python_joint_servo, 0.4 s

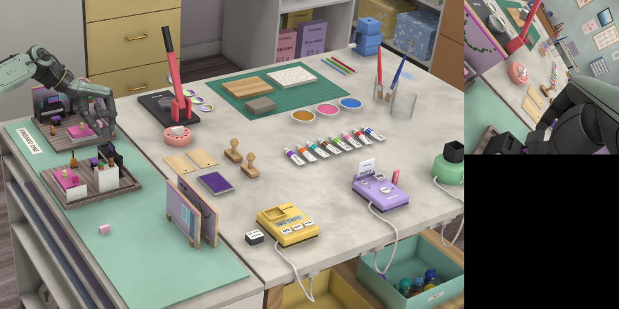R joints -47 12 75 -47 -65 44, 554 297 890, 21 -34 -92, 97 17 16, 5, tips 20 40 149, 21 75 150, 8 53 80, -14 50 72. Torso joints 821. Camera 251 -1519 1951, 30 79 -53, 95 -32 5
arm.servo_j([-0.828, 0.204, 1.310, -0.826, -1.142, 0.772])
arm.gripper.move(0.005)
arm.move_thumb(0.020, 0.040, 0.149)
arm.move_index(0.021, 0.075, 0.150)
arm.move_middle(0.008, 0.053, 0.080)
arm.move_ring(-0.014, 0.050, 0.072)
torso.move(0.821)

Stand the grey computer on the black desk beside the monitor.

arm.servo_j([-0.839, 0.212, 1.227, -0.846, -1.080, 0.834])
arm.gripper.move(0.000)
arm.move_thumb(0.021, 0.045, 0.148)
arm.move_index(0.022, 0.070, 0.149)
arm.move_middle(0.008, 0.054, 0.080)
arm.move_ring(-0.014, 0.050, 0.071)
